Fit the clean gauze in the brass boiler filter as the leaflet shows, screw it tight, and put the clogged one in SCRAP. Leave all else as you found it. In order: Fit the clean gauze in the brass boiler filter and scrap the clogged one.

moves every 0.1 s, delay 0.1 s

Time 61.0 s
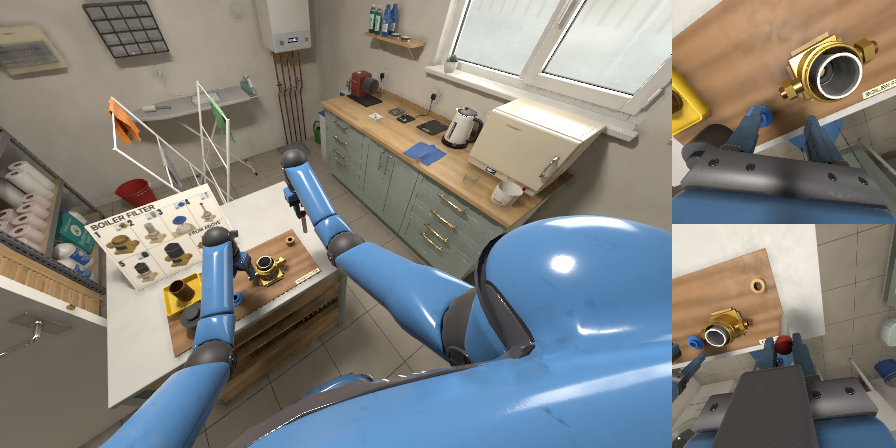C550 R468658394500600500586500551025e508619327 L413690344501600503600499496060e434641266

L478530476499494501500
L486528485499494500500
L494522493499494500500
L498512498500496501500
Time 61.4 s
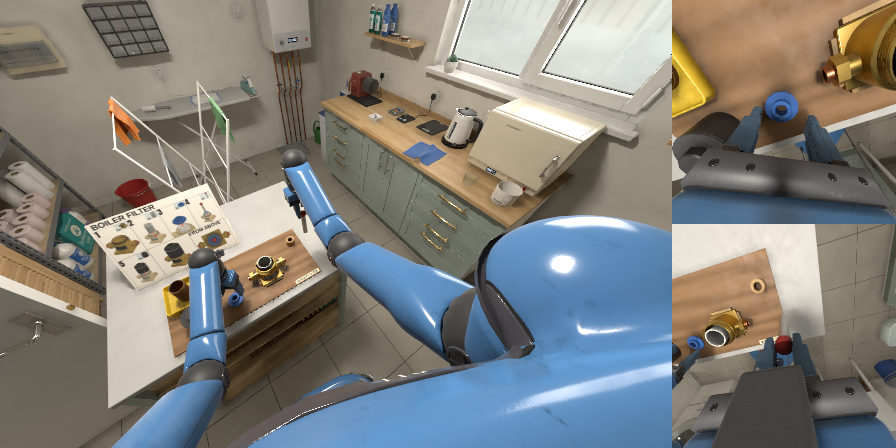C550 R468658394500600500586500551025e507619327 L404703334501600500600499505060e432644259

hold
hold
L501499499
L501500499
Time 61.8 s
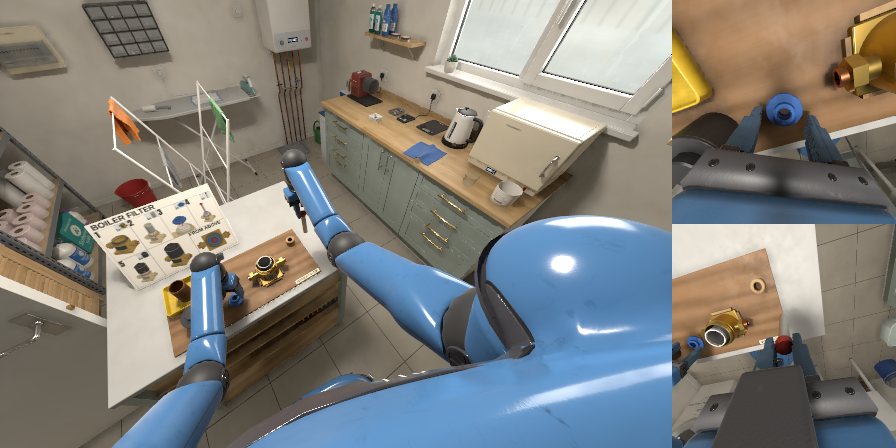C550 R468658394500600500586500551025e508619327 L403706333500600500600500509060e432645258

L500506500
L500512500
L500513500
L500511499
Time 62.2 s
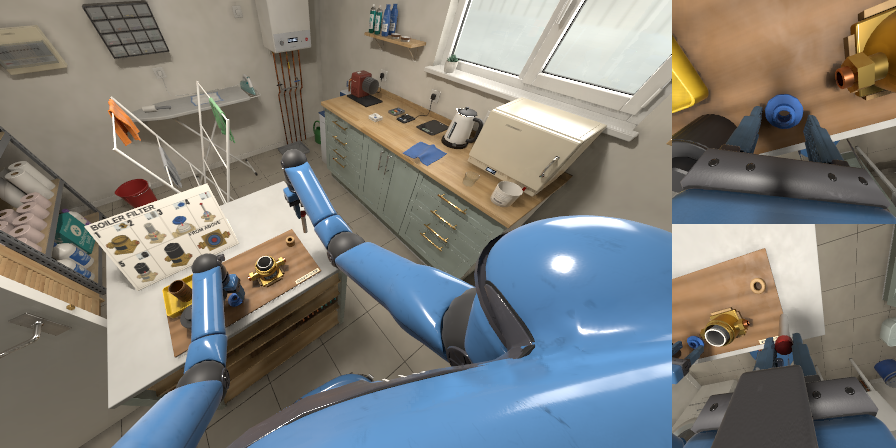C550 R468658394500600500586500551025e507619327 L403709334500600500600500508060e432644259

L500505500500500500500
L501501499
hold
L500500499500500500466
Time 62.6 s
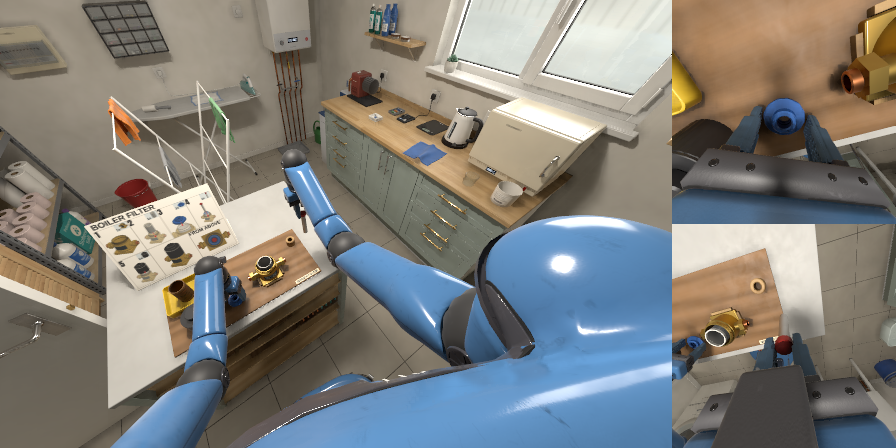C550 R468658394500600500586500551025e508619327 L403712333500600500600500508060e432644259

hold
hold
hold
hold
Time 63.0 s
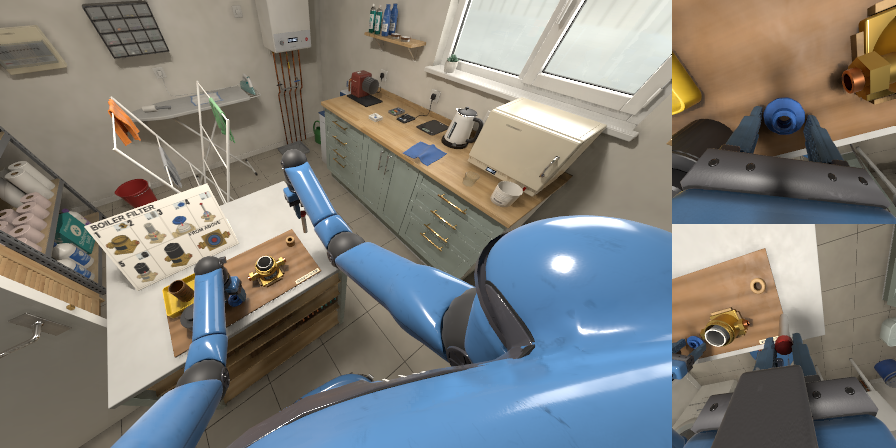C550 R468658394500600500586500551025e508619327 L403712333500600500600500508055e432644259

hold
hold
hold
L500499500500500500492
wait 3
L501490499
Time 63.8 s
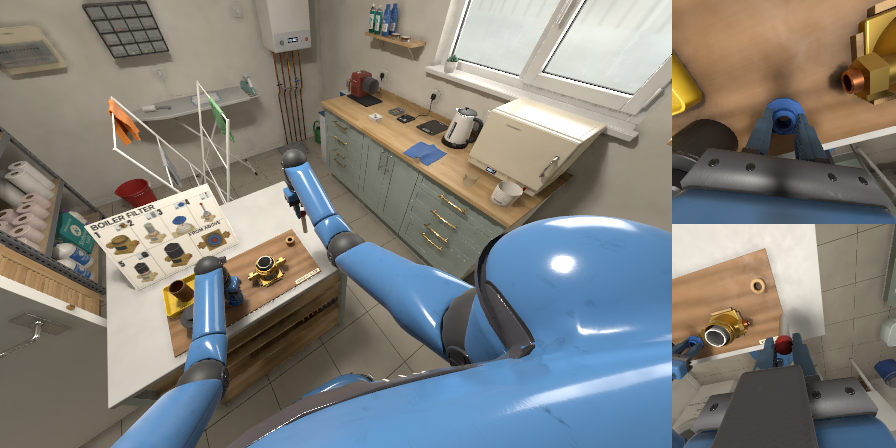C550 R468658394500600500586500551025e508619327 L403712333500600500600500508032e432644259

L501479500
L505466504500503500500
L511458510500505500500
L519459520500506500500
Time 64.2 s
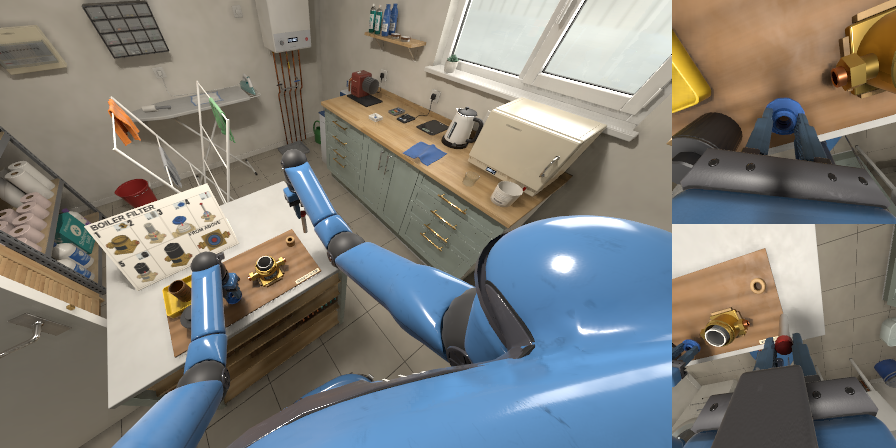C550 R468658394500600500586500551025e508619327 L404703334500600500600500507032e432644259

L526465527499507500500
L531472533499507500500
L534478536500506499500
L535485535500506499500
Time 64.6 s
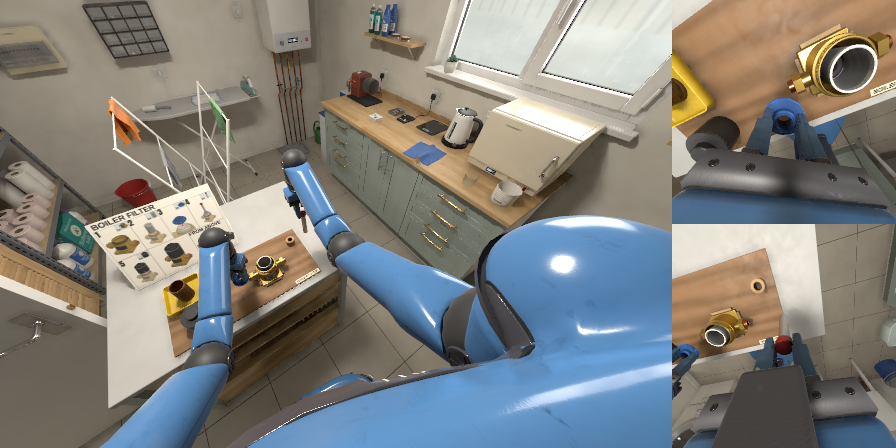C550 R468658394500600500586500551025e508619327 L414688346499600500600501497032e434639269

L533490533501506500500
L526496526501506500500
L518500518501506500500
L509501509
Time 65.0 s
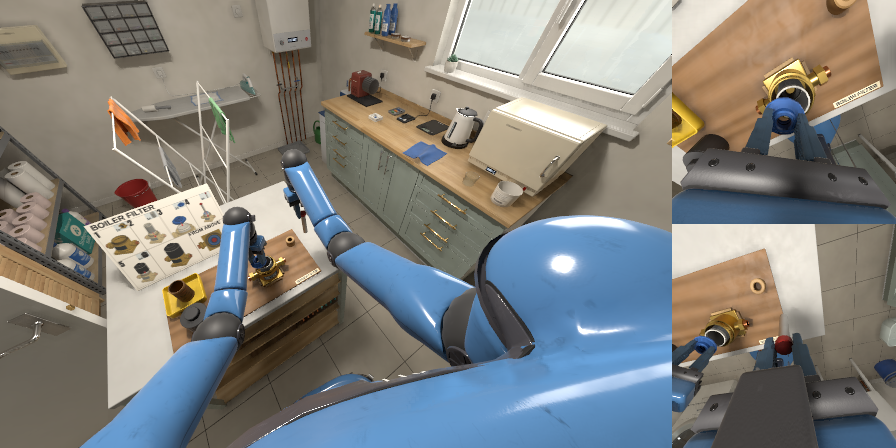C550 R468658394500600500586500551025e507619327 L428683360500600499599500488032e439630281

hold
hold
L499499499500501500500
hold
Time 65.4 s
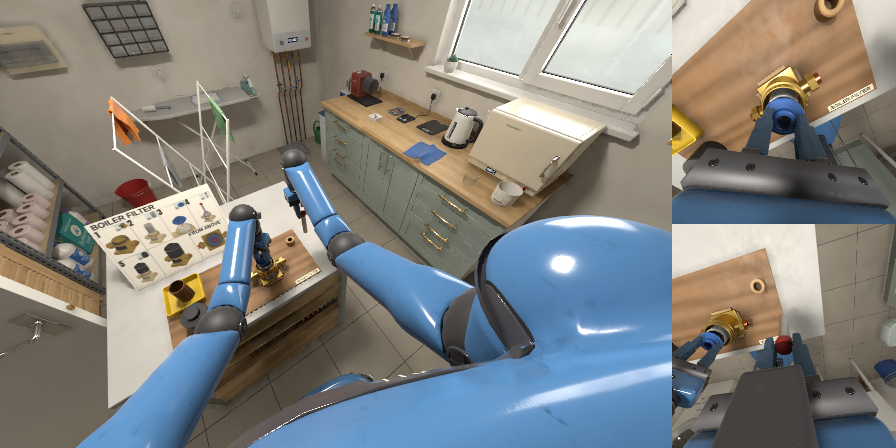C550 R468658394500600500586500551025e508619327 L430684362500600500599500485032e440628283

hold
L501504499
L500508499
L500509499
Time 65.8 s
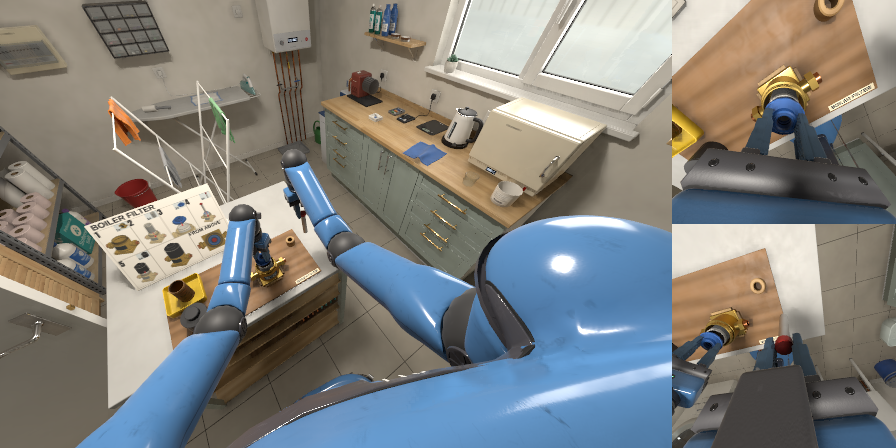C550 R468658394500600500586500551025e507619327 L430685362500600500599500484032e440628283

L500507500
L500506500
L500503500
L500501499
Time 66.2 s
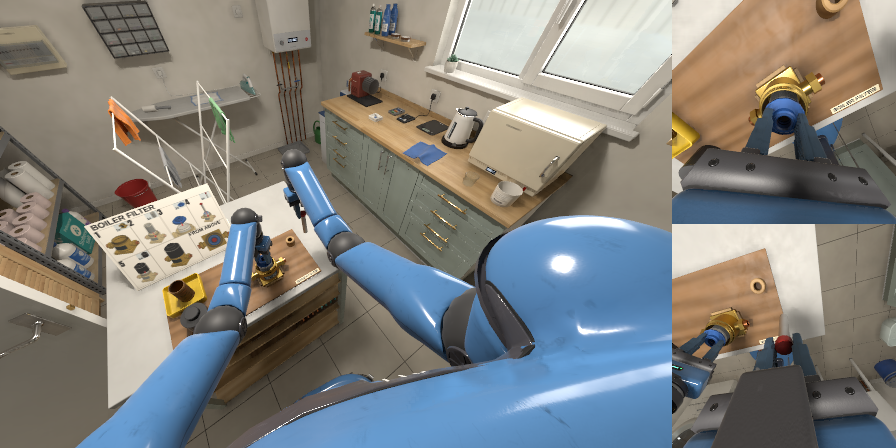C550 R468658394500600500586500551025e508619327 L430688362500600500599500484032e440628283

hold
hold
L500500500500500500528
hold
hold
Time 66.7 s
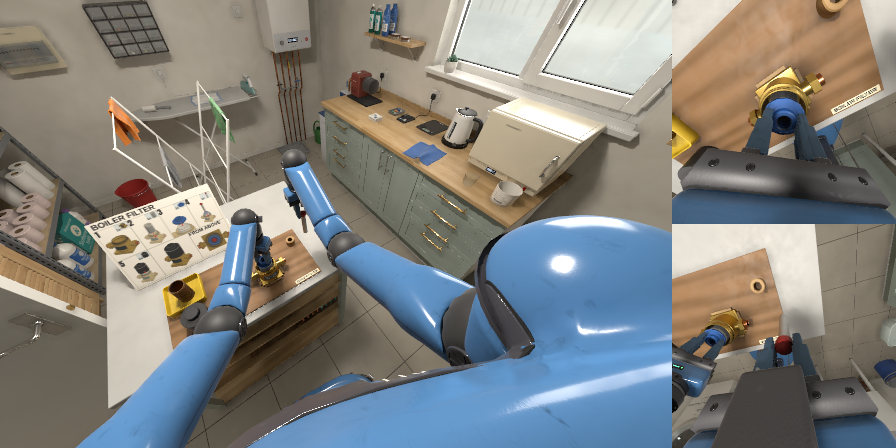C550 R468658394500600500586500551025e507619327 L430689362500600500599500484032e440628283

hold
hold
hold
hold
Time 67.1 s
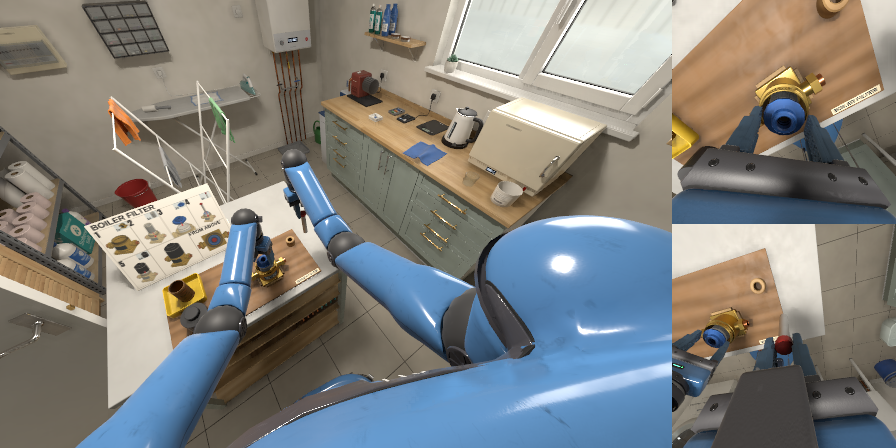C550 R468658394500600500586500551025e507619327 L430689362500600500599500484060e440628283

hold
L500491499
L498483497500499500534
L485484486500496500500
R499499498 L471490473500492500500
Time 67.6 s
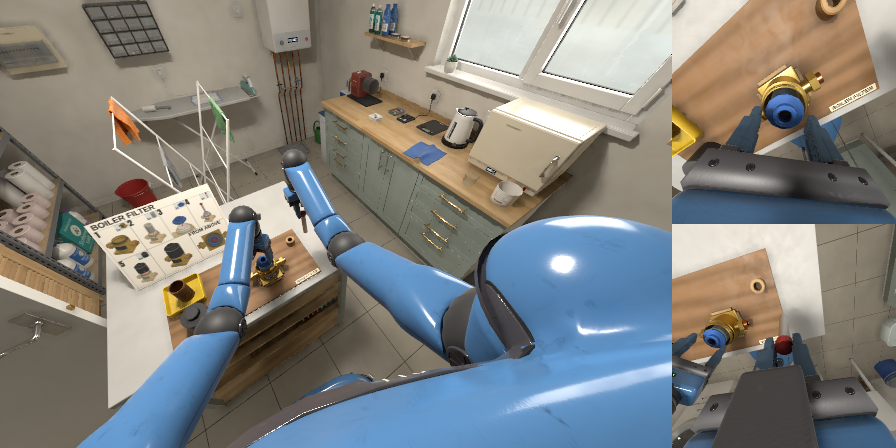C550 R468658394500600500586500551025e507619327 L429684361500600500599500485060e440628282

R493498493500497500500 L463496465500490500500
R485498487500494500500 L461499463499490500500
R476498480500493500500 L460501463499491499500
R470499474500493500500 L460502463500491500500
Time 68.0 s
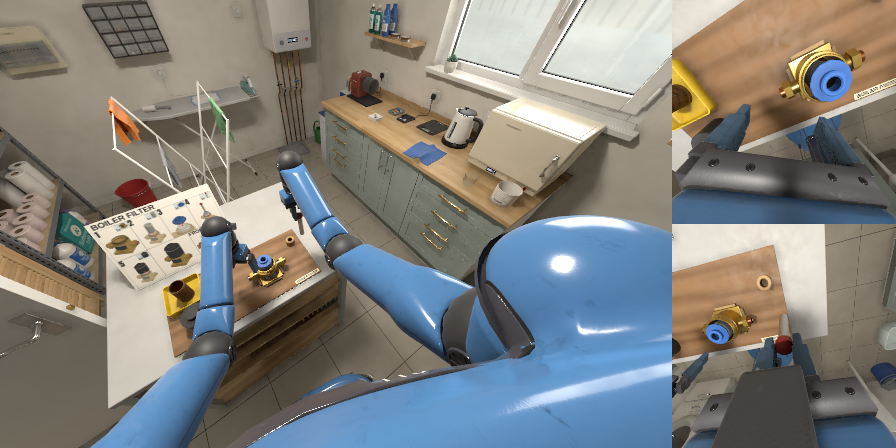C550 R464657390500600500583500556025e506619326 L413682347500600500600500499094e434637272

R466499471500493500500 L461503464500490500500
R464499469500493500500 L461504464499490500500
R463499468500492500500 L461505464499491500500
R463499468500492500500 L461506464500491501500
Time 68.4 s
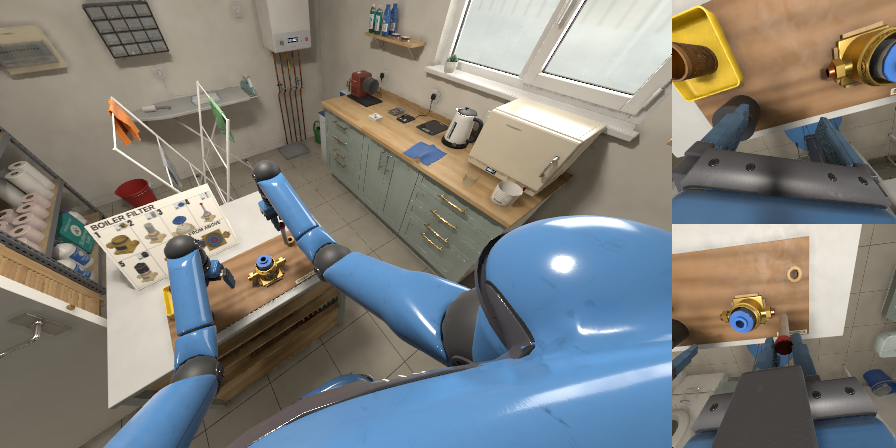C550 R449657377500600500576500564025e499621320 L396684331501600500599499514094e429643261

R464499470500493500500 L463507466500490501500
R467499472500493501500 L466509469499490500500
R475500478500493501500 L475511477499491500500
R483500485500493500500 L484511485500492500500
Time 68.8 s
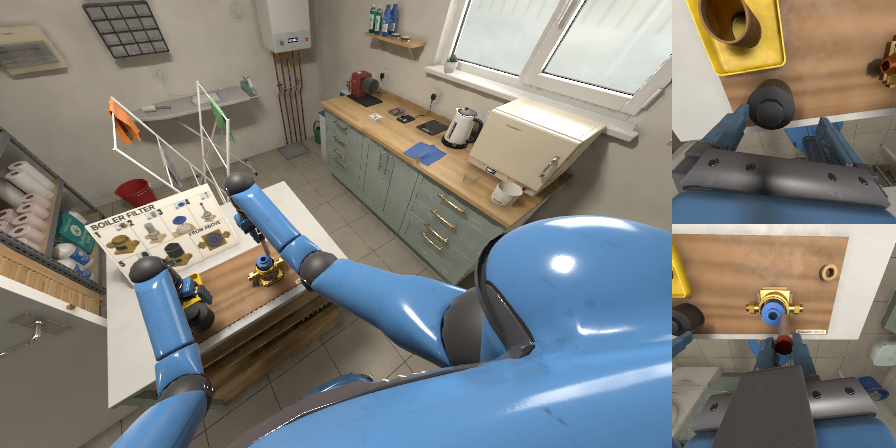C550 R434658365500600500569500573025e492620314 L380688317501600500596499528094e425646253

R492499493 L493506493500495501500
L499501498500498501500
hold
R501499500 L501500500
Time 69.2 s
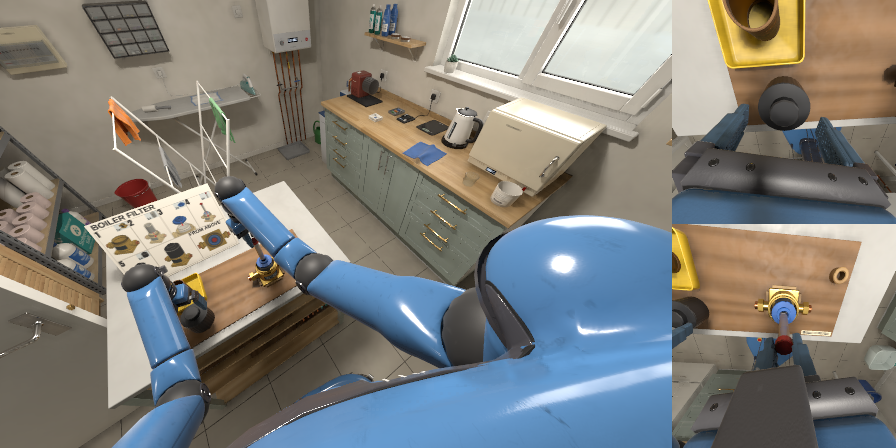C550 R430658362500600500565500576025e489619311 L377690314500600500594500534094e424647250

R500500500
R500505499
R500512500
R500522500
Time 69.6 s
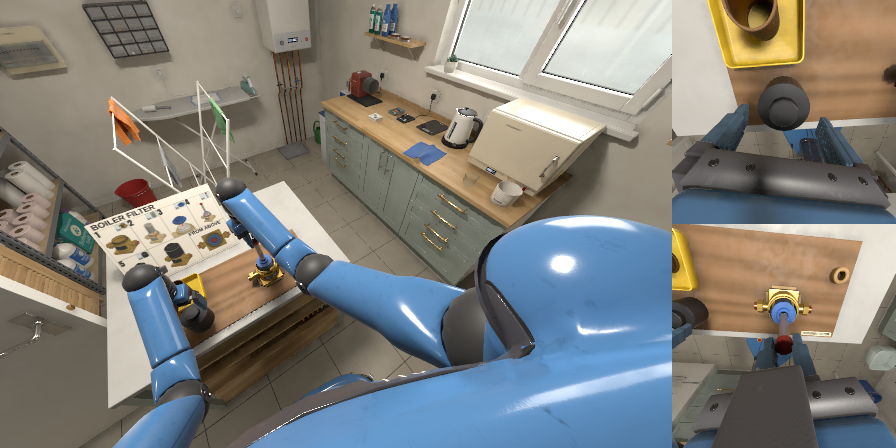C550 R430661362500600500565500576025e490620311 L378690314500600500594500534094e424647250

R501529500
R501535499
R500537500
R500532500
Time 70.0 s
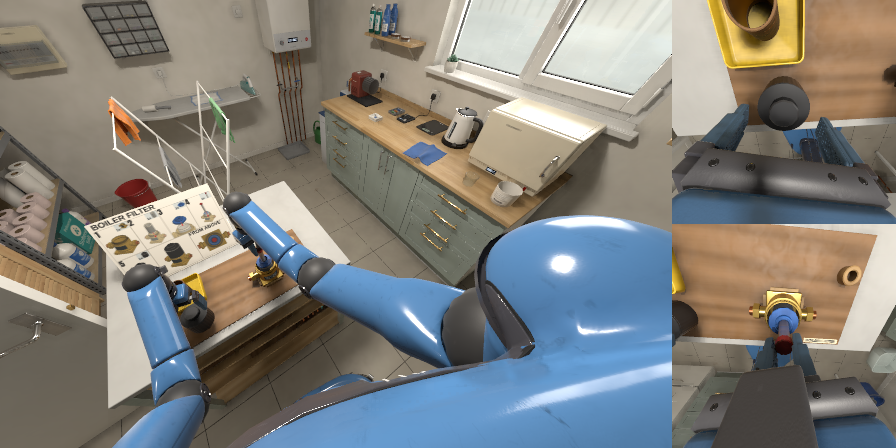C550 R430674362500600500565500576025e491622310 L377690314500600500594500534094e424646250

R500524499
R500515499
R501510499
R501506500
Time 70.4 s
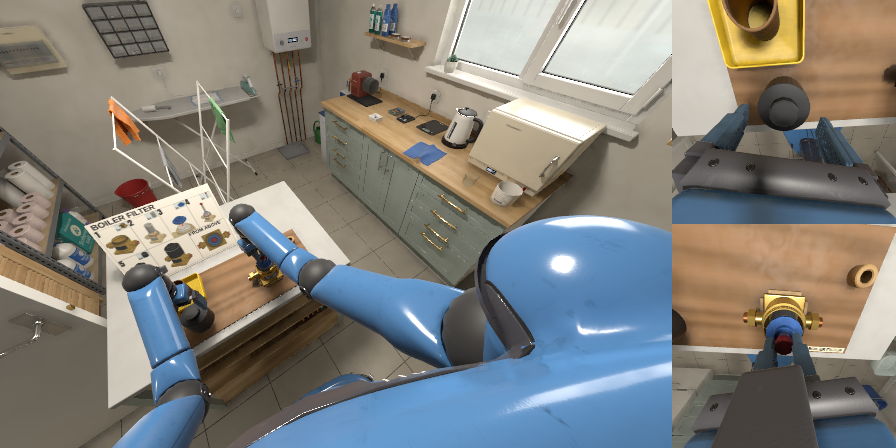C550 R430684362500600500565500576025e491622310 L378690314500600500594500534094e424647250

R501504500
R500501500
hold
hold
R500500499500500500527 L500505499
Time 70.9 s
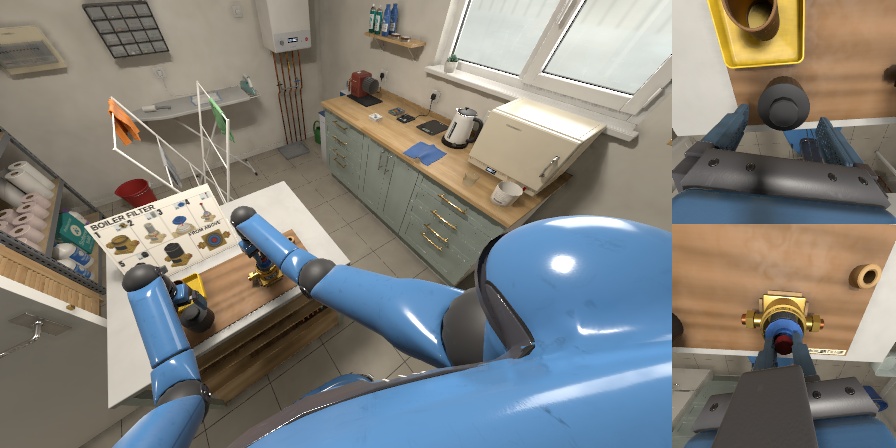C550 R430686362500600500565500576025e491622310 L377690314500600500594500534094e424647250

L501512499
L501522499
L500529500
L500530500
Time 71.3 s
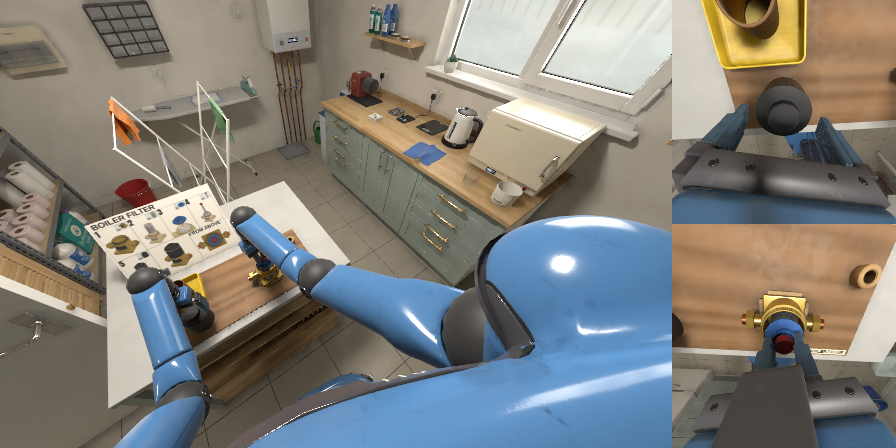C550 R430686362500600500565500576043e491622310 L378698314500600500594500534094e424647249

L500526500
L500519500
L500513500
L500507499
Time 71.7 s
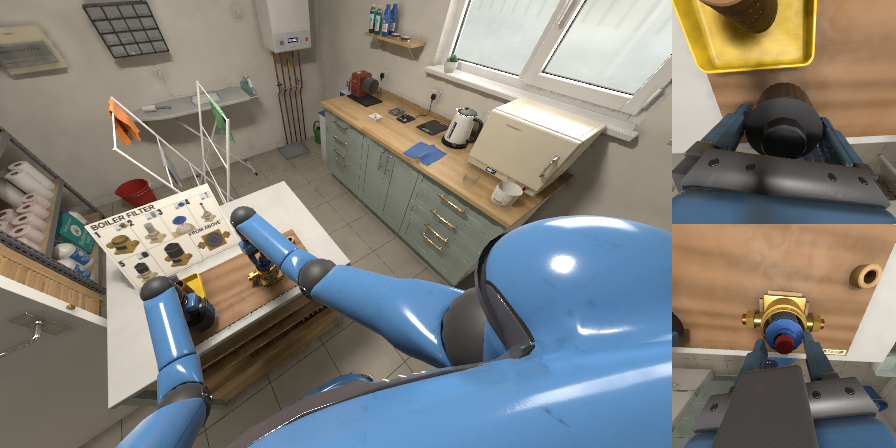C550 R430686362500600500565500576052e491622310 L378708313500600500594500534094e425647249

hold
R500499500
L501499500500500500460
L501499500500500500460
L500500500500500500460
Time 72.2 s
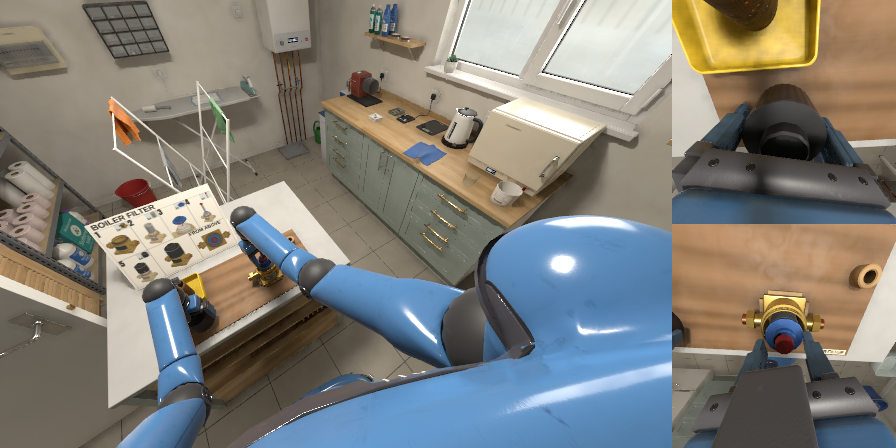C550 R430686362500600500565500576052e491622310 L378709313500600500594500534094e425647249

hold
L500499500500500500460
L500499500500500500490
L500499500500500500490
L500499500500500500490
hold
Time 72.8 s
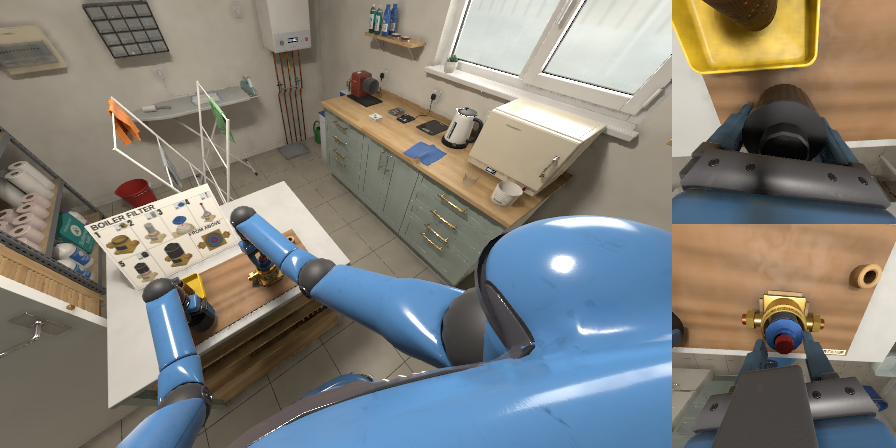C550 R430686362500600500565500576052e491622310 L378709313500600500594500534086e425647249

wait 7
L500499500
hold
hold
L501499500
R501498500 L501498500
R501491500 L500494500
R503484501 L500489500
R514481510500503500500 L500483500
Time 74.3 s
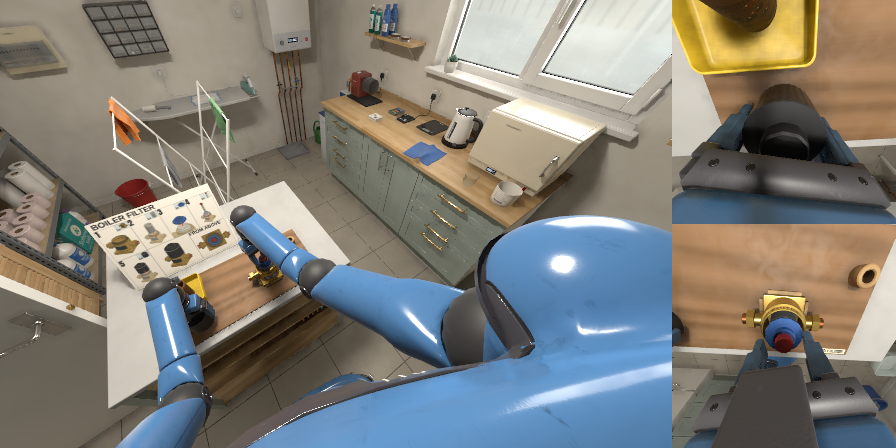C550 R431684362500600500565500576052e491622310 L378708314500600500594500534086e425647249

R528482520500507500500 L501477500
R536487526500509500500 L506468505500503500500
R540493529500509500500 L513461512500507500500
R542497530500508500500 L521461519500508500500
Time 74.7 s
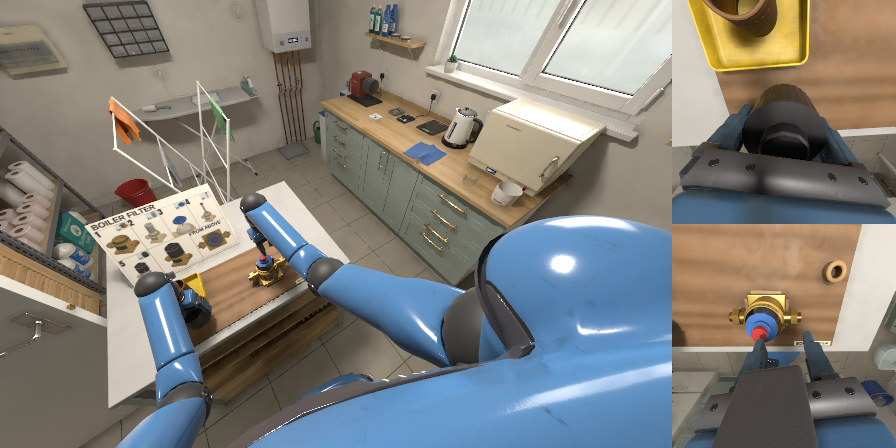C550 R441677370500600500571500570052e497625313 L379698315500600500595500533086e425647250

R541497530500508500500 L528467525499508500500
R541498530500508500500 L533473529499509500500
R541500530500508500500 L535478531500509499500
R541501530500509500500 L536482532500508499500
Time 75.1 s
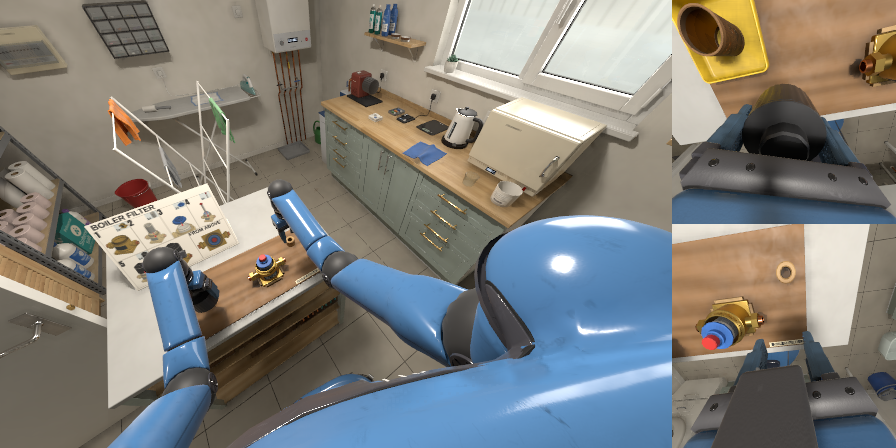C550 R461676385500600500580500559052e507626320 L392683327500600500598501518086e427643259

R540501529500509500500 L536484533500508500500
R539502528500508500500 L537487533500508500500
R536504526500508499500 L538489534501508500500
R528505520500509499500 L538490534501508500500
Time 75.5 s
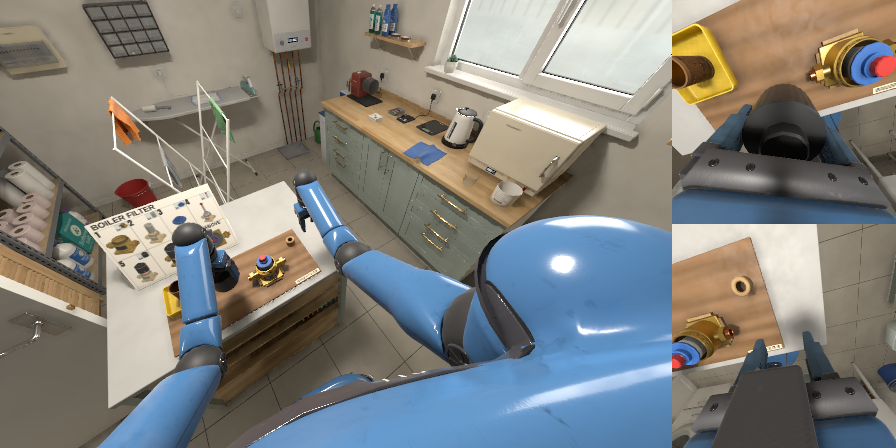C550 R476677396499600500587501550052e513624325 L405677339500600499600500508086e431639267

R518505513501508500500 L537492534500509499500
R509504506501505500500 L536494532500509499500
L533496529501508500500
L526499523501508500500
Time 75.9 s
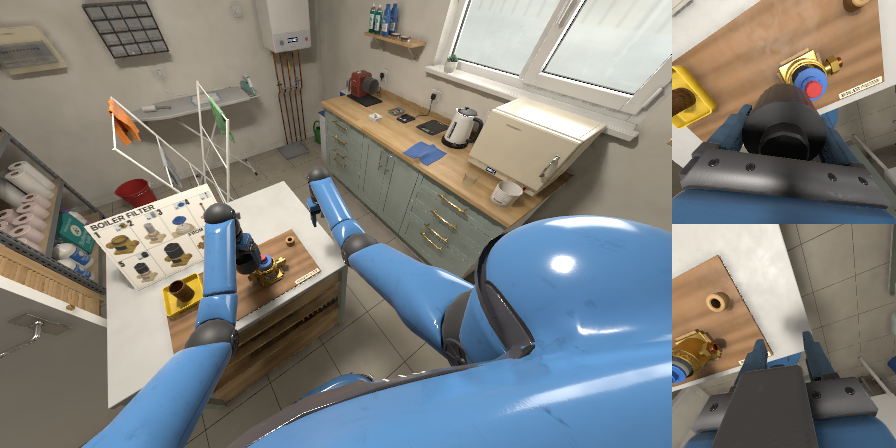C550 R485679402500600500592500540052e517622329 L422674354500600499600500495086e436632278

L518501516501508500500
L509500508
hold
hold
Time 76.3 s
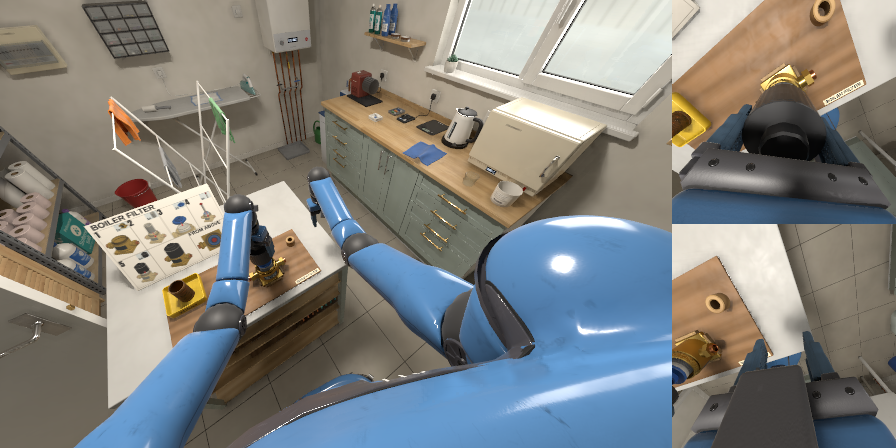C550 R485679403500600500592500540052e516622329 L430674362500600500599500485086e440627284

hold
hold
L500508499
L500516499500501500500
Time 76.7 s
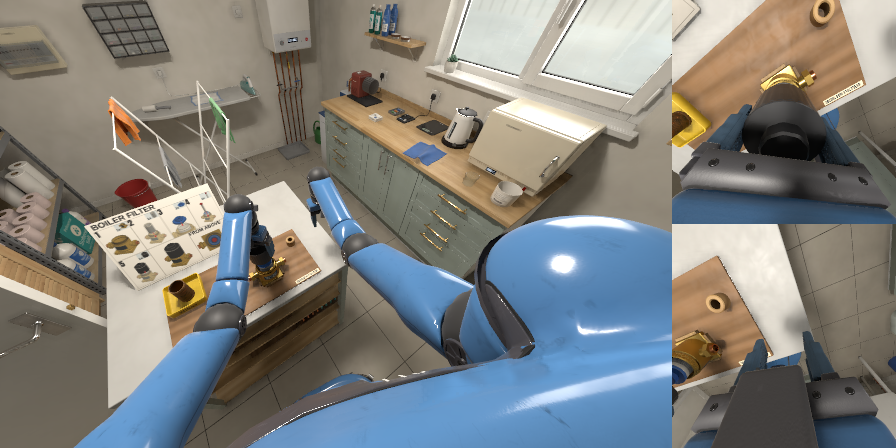C550 R485679403500600500592500540052e517622329 L430674362500600500599500485086e440627284

L500520500
L500519500
L500517499
L500515499
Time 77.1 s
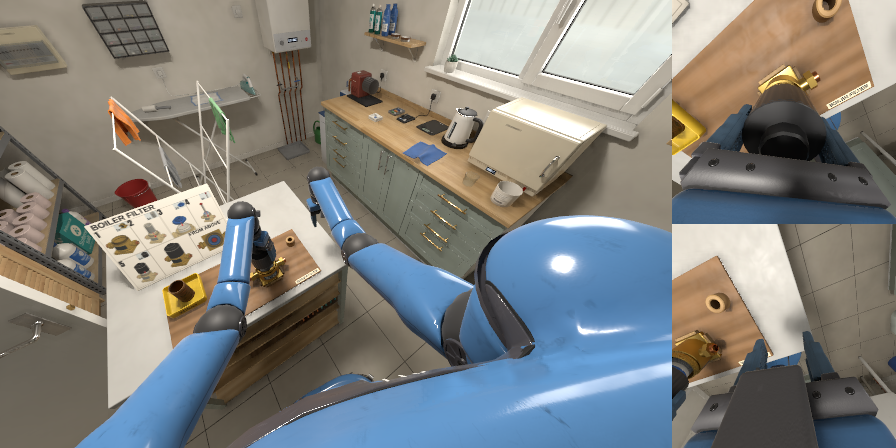C550 R485679403500600500592500540052e517622329 L430682362500600500599500484086e440628283

L500512500
L500509500
L501506500
L501505499
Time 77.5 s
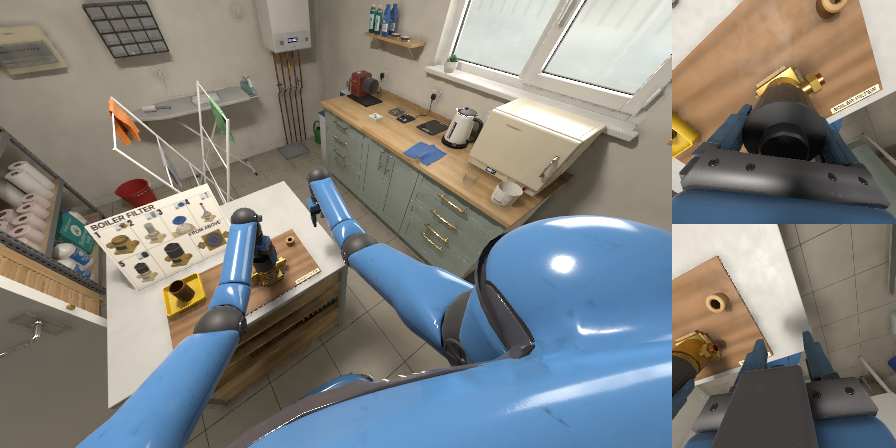C550 R485679403500600500592500540052e517622329 L430688362500600500599500484086e440628283

L500502500
L500500500
hold
hold
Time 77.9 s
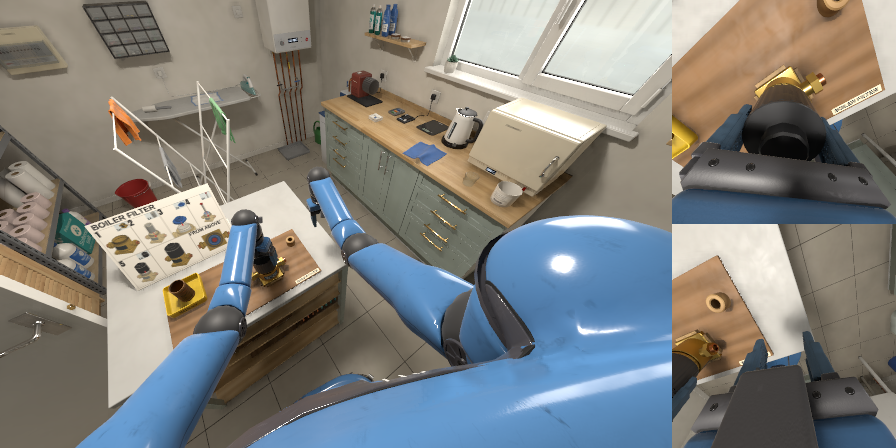C550 R485679403500600500592500540052e517622329 L430689362500600500599500484086e440628283

hold
L500500500500523500500
L500500500500546500500
L501500500500554500500
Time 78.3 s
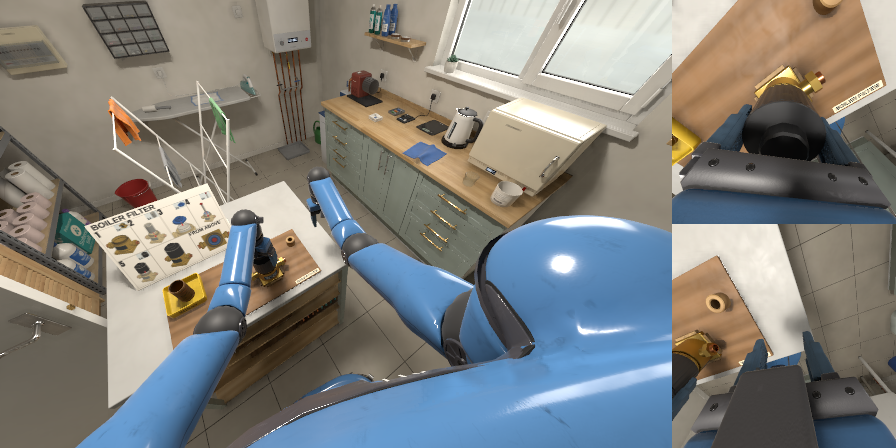C550 R485679403500600500592500540052e517622329 L430689362500600500596500470086e440628283

L501500500500554500500
L501500500500554500500
L501500500500555500500
L501500500500555500500
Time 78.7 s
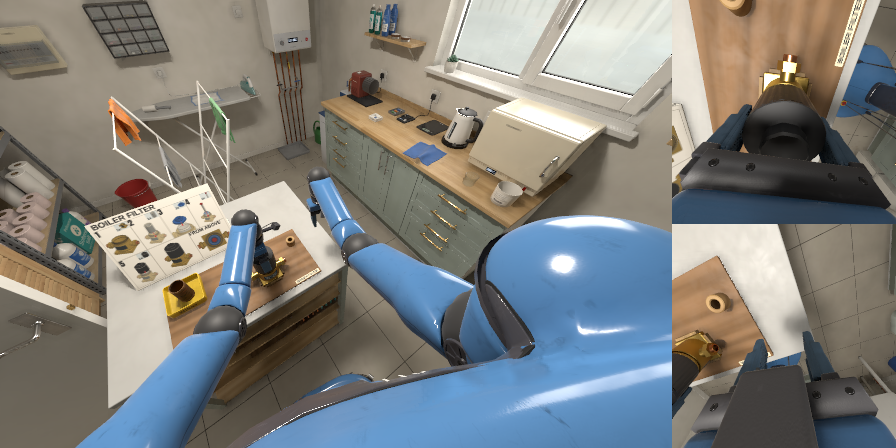C550 R485679403500600500592500540052e517622329 L430690362500600500543500410086e440628283

L501500500500555500500
L501500500500555500500
L501500500500554500500
L501500500500554500500
